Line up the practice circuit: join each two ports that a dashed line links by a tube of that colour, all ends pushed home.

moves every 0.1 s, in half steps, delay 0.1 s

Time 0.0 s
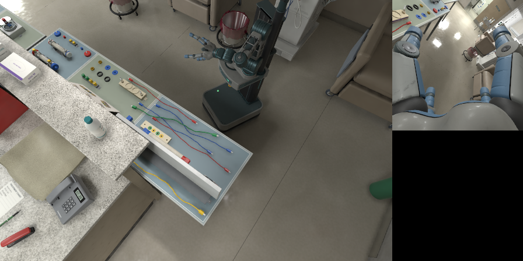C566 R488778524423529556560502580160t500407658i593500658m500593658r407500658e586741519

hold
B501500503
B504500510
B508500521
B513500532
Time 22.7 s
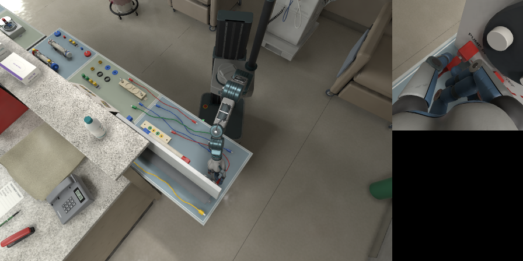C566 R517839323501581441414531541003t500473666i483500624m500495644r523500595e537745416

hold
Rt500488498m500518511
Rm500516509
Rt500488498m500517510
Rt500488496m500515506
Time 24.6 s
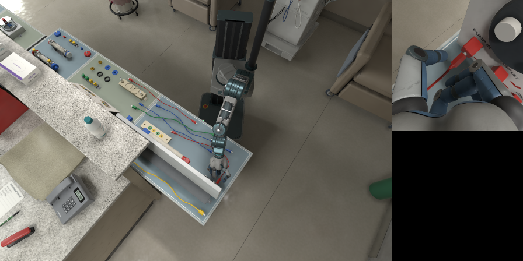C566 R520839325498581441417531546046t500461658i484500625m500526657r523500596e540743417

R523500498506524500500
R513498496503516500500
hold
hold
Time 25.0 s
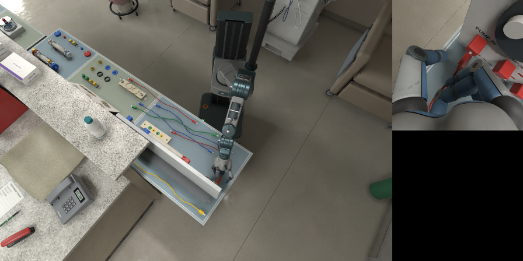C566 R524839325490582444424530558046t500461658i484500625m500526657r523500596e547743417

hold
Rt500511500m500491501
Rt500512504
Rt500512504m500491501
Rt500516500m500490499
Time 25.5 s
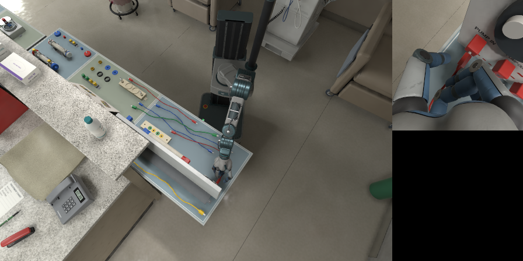C566 R524839325490582444424529558030t500470660i484500625m500520658r523500596e547743417

Rt500520496m500489498
hold
Rt500509497
R500500500t500508497m500492497
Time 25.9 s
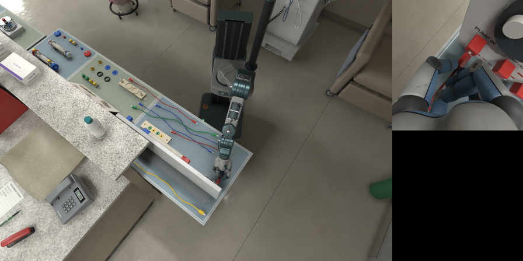C566 R524839325490582444424529558003t500489658i484500625m500511658r523500596e547743417

Rt500510496m500489495
Rt500512495m500486493
Rt500513493m500483491
Rt500513492m500481489
Rt500513490
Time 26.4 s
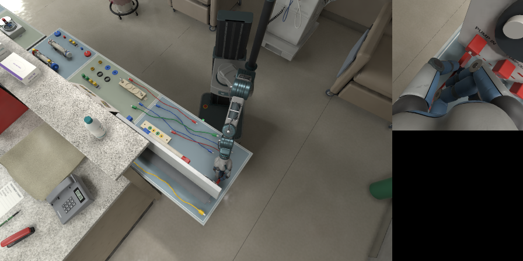C566 R524839325490582444424529558000t500491658i484500625m500511658r523500596e547743417

hold
hold
R496498496
R490496490
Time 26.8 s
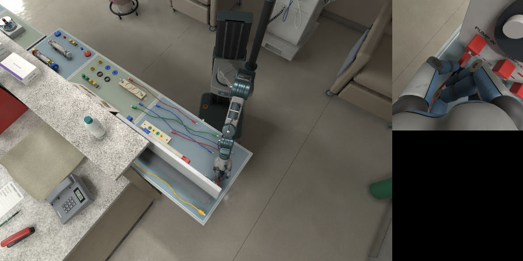C566 R524839325490583444424529558000t500491656i484500625m500510658r523500596e547743417

R488494487500500500500
R483494485
R483492485t500502501m500495497
R482492484m500493496
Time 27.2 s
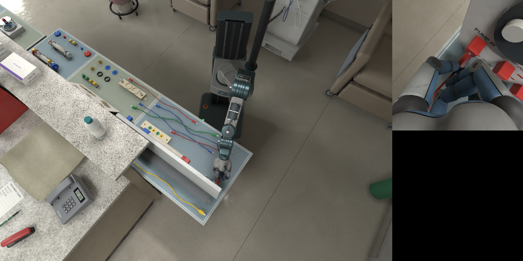C566 R523839325491583446424529558000t500491656i484500625m500510658r523500596e547743416

R478492482t500503502m500490494
R475492482t500504500m500487492
R476496484t500505498m500484490
R476496484t500506496m500482489
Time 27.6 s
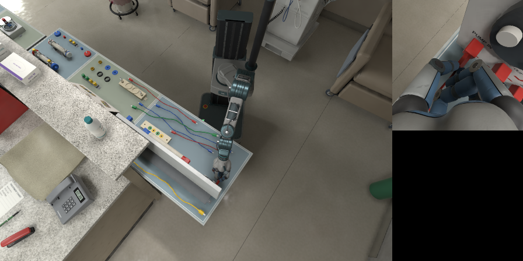C566 R522838324491583446423529557000t500491659i484500625m500511657r523500596e546743416

hold
hold
R485498487t500502498m500497499
R490498493t500503497m500494499
R497500497t500504496m500492498
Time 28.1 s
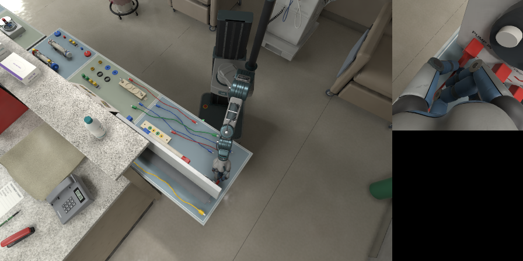C566 R522838324491584446423529557000t500491658i484500625m500510657r523500596e545744416

R503502500t500506495m500490497
Rt500509495m500489495
Rt500511495m500488493
R503502497
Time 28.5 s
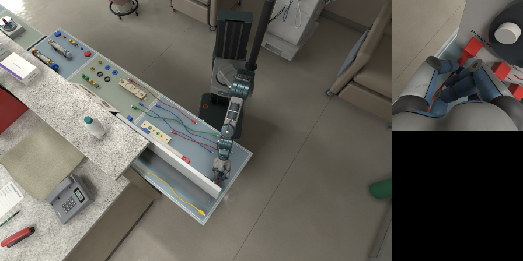C566 R522838324490583445424529558000t500490656i484500625m500509658r523500596e546743416

hold
hold
Rt500487498m500509500
Rt500488498
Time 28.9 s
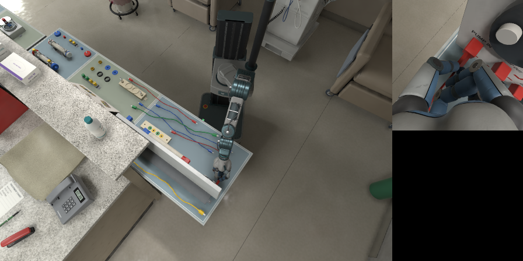C566 R523838324490583445424529558000t500492656i484500625m500510658r523500596e547743416

Rt500488497
Rt500483500m500509500
R497498500t500478503m500509500
Rm500509500
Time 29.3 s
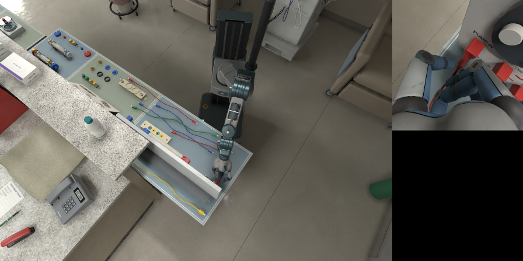C566 R523838324490583445424529558022t500478653i484500625m500518658r523500596e547743416

Rt500490503m500509500
hold
hold
R504484513
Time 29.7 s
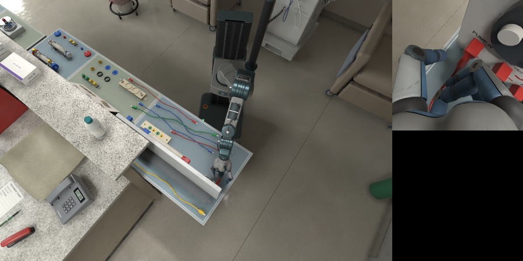C566 R523838324490583445424529558050t500459657i484500625m500529658r523500596e547743416

R511468526
R521456546
R525454559500502500500
R516464575499510499500
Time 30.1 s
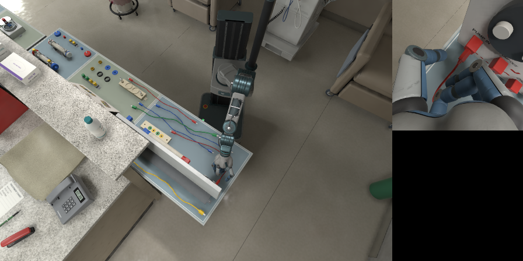C566 R525833329490582444424530558052t500459658i484500625m500530658r523500596e549738422

R500480588497520500500
R475498587497530500500
R454512579496536501500
R441520572496538501500
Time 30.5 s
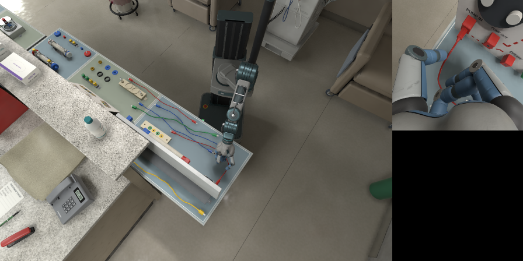C566 R525828345483581444432531566052t500459658i484500625m500530658r523500596e555730435

R440520570496538501500
R440520570496538501500
R440520570494538500500e500502517
R440520570494538500500
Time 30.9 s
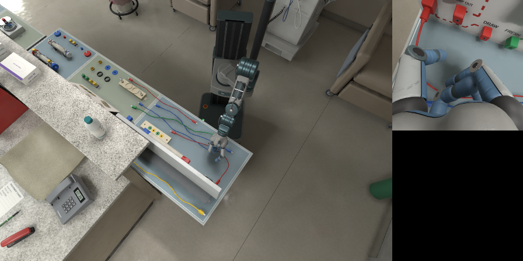C566 R512832360468579448452534581052t500459658i484500625m500530658r523500596e555728439

R441518572496538501500
R441520569496540501500
R440520568496540501500
R441520569496538501500
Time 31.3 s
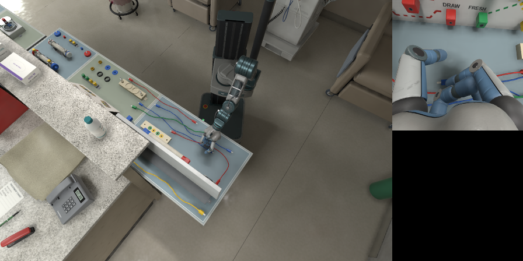C566 R499836375454577455475538589052t500459658i484500625m500530658r523500596e554729441

R440518570496538501500
R440520570496538501500
R439520569494538500500
R439520569494538500500
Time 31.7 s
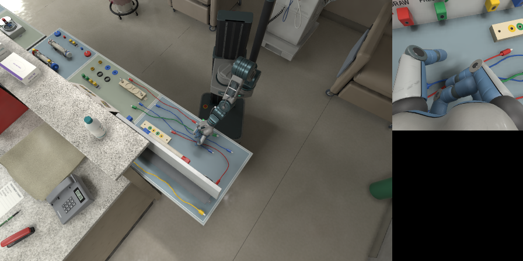C566 R486840390443575467500541591052t500459658i484500625m500530658r523500596e550731440

R440520570496538501500
R441522569496538501500
R442524566496538501500
R447528558496532501500
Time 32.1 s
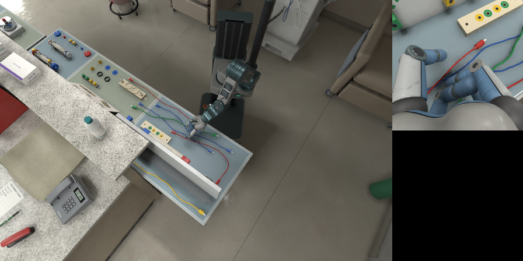C566 R474844405436574480525544586052t500459658i484500625m500530658r523500596e543734439

R461532546496526501500
R475532529499516501500
R490530512500508500500
R497518503
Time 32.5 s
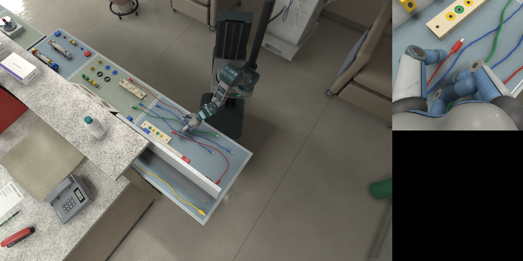C566 R465850415433573491540547579052t500459658i484500625m500530658r523500596e535738436

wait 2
R500500500
hold
Rt500502500m500491501
Rm500482494
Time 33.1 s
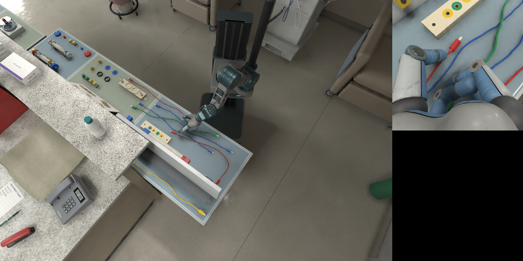C566 R464853415433573492541547578052t500459658i484500625m500530658r523500596e534740434

Rm500482493
Rm500481491
Rm500484492
Rm500486493
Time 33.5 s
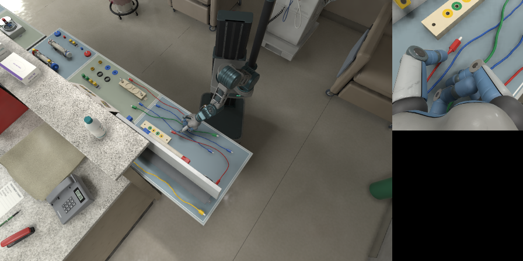C566 R464853415433573492541547578032t500461658i484500625m500512652r523500596e534740434

Rm500487493
Rm500489494
hold
hold
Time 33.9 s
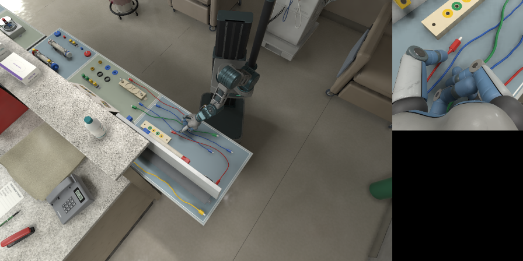C566 R464853415433573492541547578017t500461658i484500625m500497645r523500596e534740434

R489506491
R478512482
R471518478
R471520478499502501500
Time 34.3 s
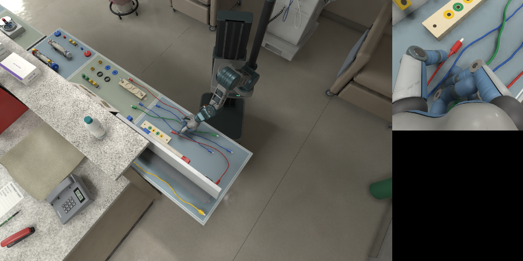C566 R462854413433573492541547578016t500461658i484500625m500496645r523500596e532742433

R478524482
R486528488
R495526494
R497520503
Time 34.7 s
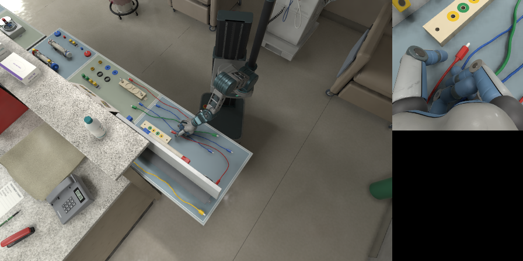C566 R457859410432573492542547578016t500461658i484500625m500496645r523500596e528747429

R491510514
R482504525
R478502526
R477502519m500496497
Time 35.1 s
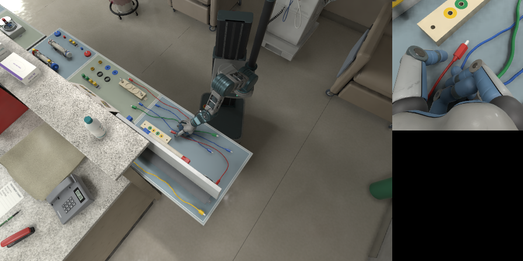C566 R456862412432573492542548577015t500461658i484500625m500495644r523500596e525749429

R481502512
R487504507
hold
R496502501
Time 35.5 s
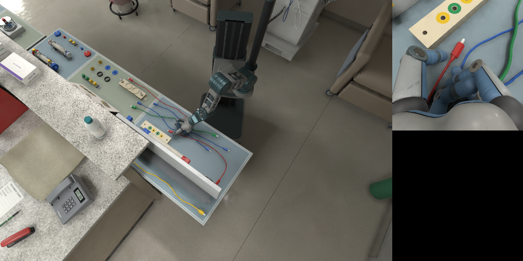C566 R452862414432573492542547577015t500461658i484500625m500495644r523500596e522748430

hold
hold
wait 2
Rt500515502
Rt500512504
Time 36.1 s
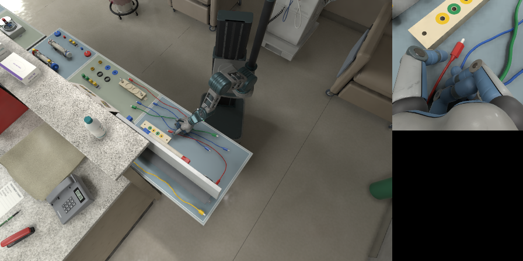C566 R452862414432573492542547578015t500461658i484500625m500495644r523500596e521748431

Rt500513503
Rt500519498
Rt500522495
Rt500524492
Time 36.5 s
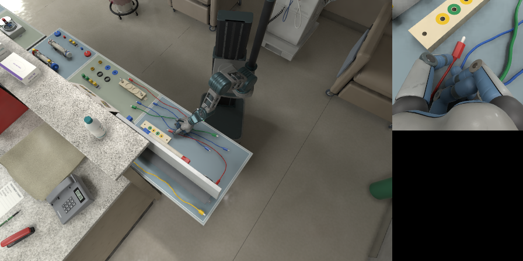C566 R452861414432573492542547577000t500477661i484500625m500495644r523500596e521748431

Rt500526489
Rt500528485
Rt500530480
hold
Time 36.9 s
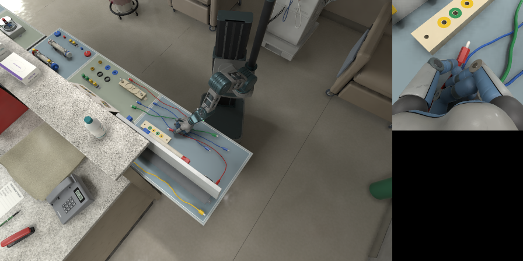C566 R451860414431572491541549577000t500489660i484500625m500498646r523500596e521748431

Rt500526481
Rt500521484
Rt500509494
Rt500488499
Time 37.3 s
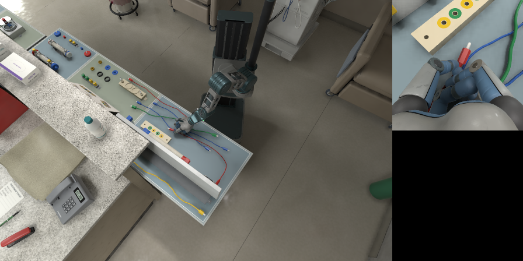C566 R451861414431572491541549577000t500490658i484500625m500499645r523500596e521748431

Rt500488498
R503508500t500488498
Rt500488496
Rt500481500
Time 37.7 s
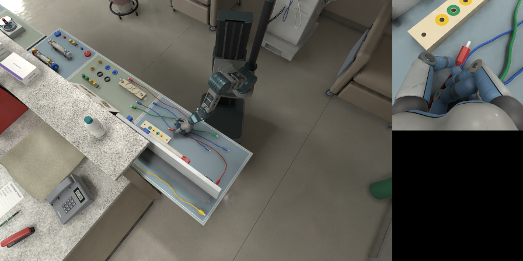C566 R452861415432573492542548577000t500478656i483500625m500495644r523500596e521749431

Rt500485502
Rt500491503
hold
hold
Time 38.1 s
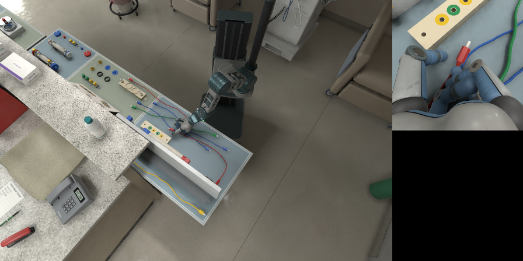C566 R452861415432573492542548578015t500461657i483500625m500495644r523500595e521748431

hold
R503484500500498500500
R504466504500496500500
R516460517500488500500e523464539
R527468529500478500500
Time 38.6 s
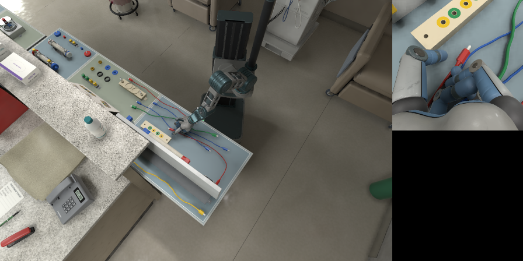C566 R452858415432573491541547578016t500461658i483500625m500496645r523500596e523746433

R534478534500476500500
R529486531500478500500
R523494522500482500500
R516496517500486500500
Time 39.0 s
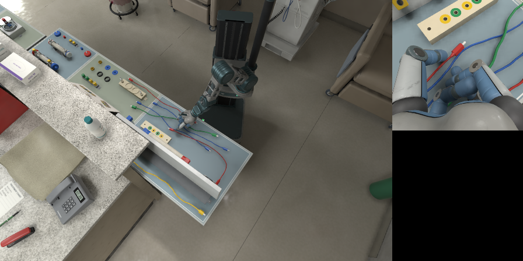C566 R458853421434573481528547584016t500461658i483500625m500496645r523500596e525739443

R508498509
hold
R500500500
hold
hold
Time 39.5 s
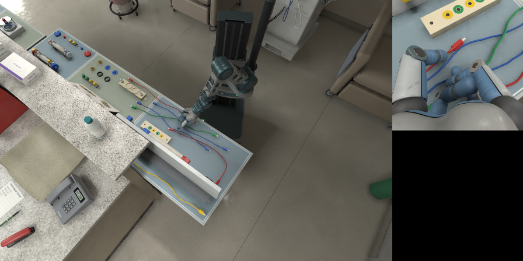C566 R460852423435573477523547585016t500461658i483500625m500496645r523500596e525737447

R483506497500506500500
R465514492500514500500
R454518489500520500500
R452520487500522500500
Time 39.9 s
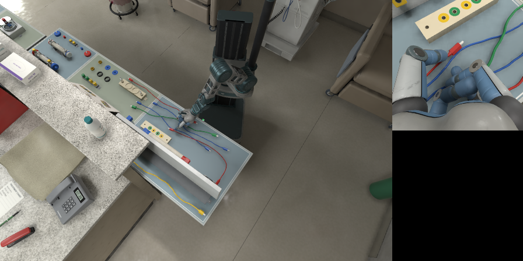C566 R456854422434573481528547583016t500461658i483500625m500496645r523500596e523739444

R461526490500518500500
R472530494501512499500
R487528498500506500500
R497522500
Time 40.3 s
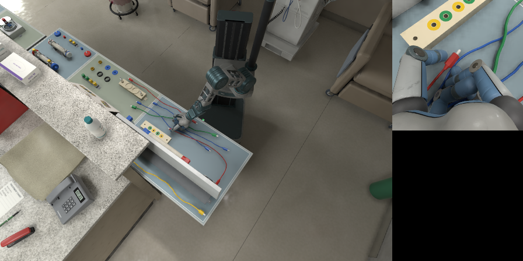C566 R448860420433574489538547580016t500461658i483500625m500496645r523500596e518745437

hold
R499512499
hold
hold
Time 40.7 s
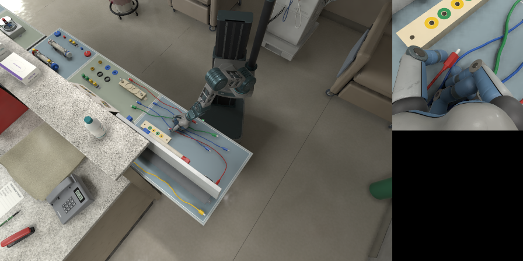C566 R448861420433574490539546580015t500461658i483500625m500495645r523500595e517746436

Rt500511500
Rt500512504
Rt500512504
Rt500512503
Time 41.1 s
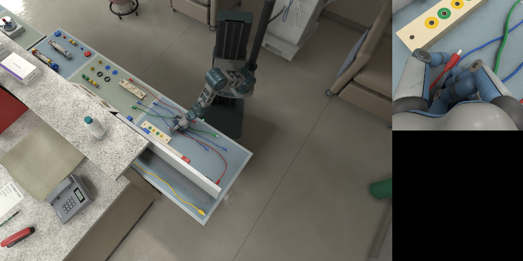C566 R448861420433574490539546580007t500469660i483500625m500495645r523500596e517746436

Rt500512502
Rt500515500m500492493
R500512500t500517498m500488489
Rm500485486
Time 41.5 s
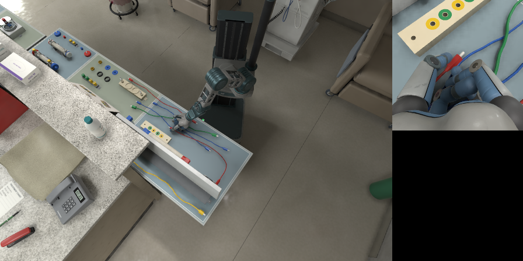C566 R448861420433573489538547580004t500473666i484500625m500496645r523500596e517746436

Rm500485486
Rm500485486
Rm500485485
hold
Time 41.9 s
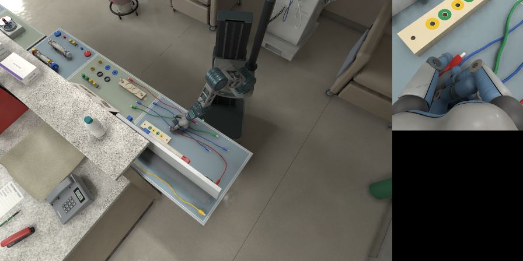C566 R448861420433573489538547580003t500473667i483500625m500495644r523500595e517746436

hold
R500496500
R500478500500500500500
R504460499
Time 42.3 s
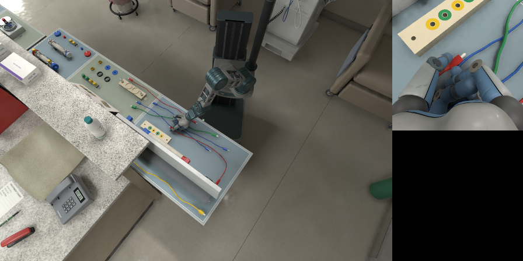C566 R448860420433574489538546580003t500473667i483500624m500495644r523500595e517746437

R509446495
R513444490
R516452488
R512472492
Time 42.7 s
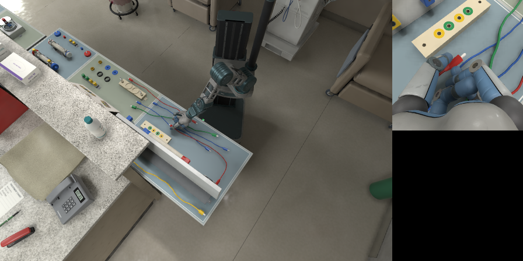C566 R450849419433573489538546580003t500473667i483500624m500495644r523500595e524739439

R504490496
hold
hold
hold
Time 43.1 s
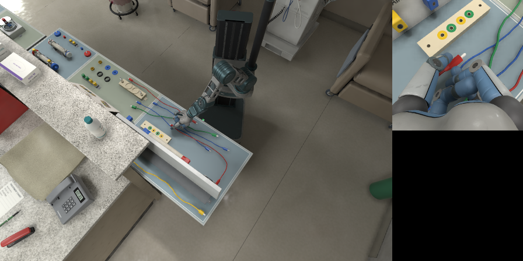C566 R451847418433573489538546580003t500473667i483500624m500495644r523500595e527737440

R504500496500496500500
R507500490501492499500
R515500483503486500500
R519498476506480500500
R525498468507472502500
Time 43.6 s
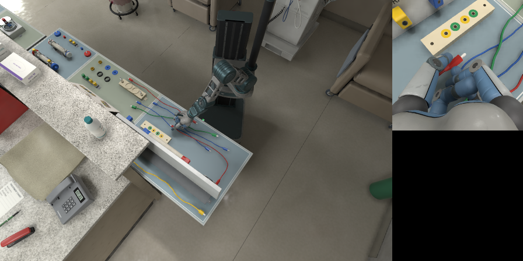C566 R453847416434574486534546582003t500473667i483500624m500495644r523500595e527736440

R532498461508466500500
R534498457508464500500
R535496456508462500500
R535496456510462502500
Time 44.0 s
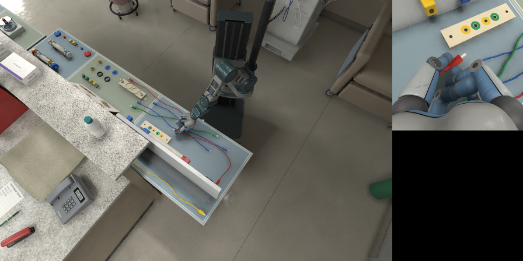C566 R459846408437574476514541590003t500473667i483500624m500495644r523500595e530735441

R535496456510462502500
R535498456510462499500
R534498454510462499500
R532496456508462500500
